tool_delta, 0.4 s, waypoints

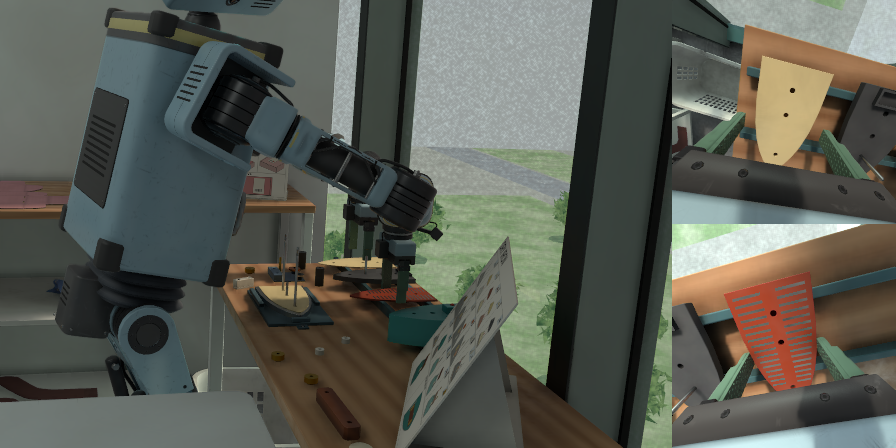R 162 562 1914, 0 100 0, 27 0 -96, 87. L 93 540 2177, 1 100 0, 28 -1 -96, 103. Base. Camera 1394, 1 21 98, 100 -6 0

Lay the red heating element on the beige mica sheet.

R477500436500500475490 L500500500 B500500500
